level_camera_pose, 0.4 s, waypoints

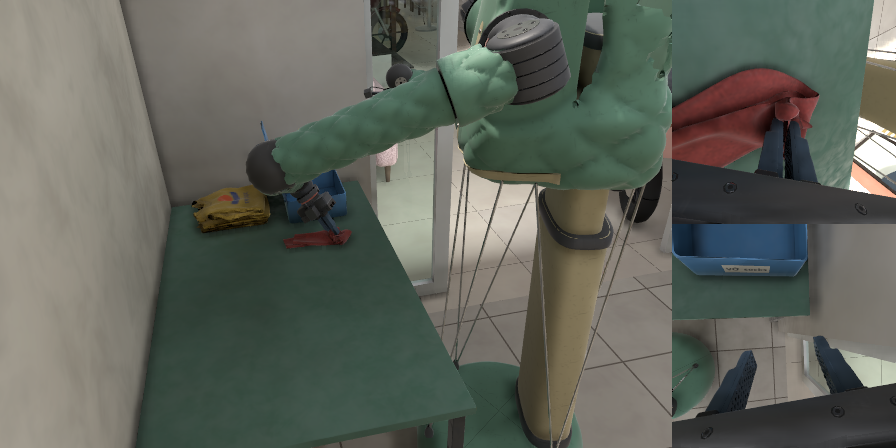R 95 700 1812, -37 92 11, -34 -24 91, 60. L -68 892 1484, 52 84 -18, 79 -55 -28, 4. Base. Camera 923, -3 50 86, 100 7 0
R524675703463592511466476591060 L483723621552584482579445472004 B500500500

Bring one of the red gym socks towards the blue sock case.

L481723621555582484579443478000
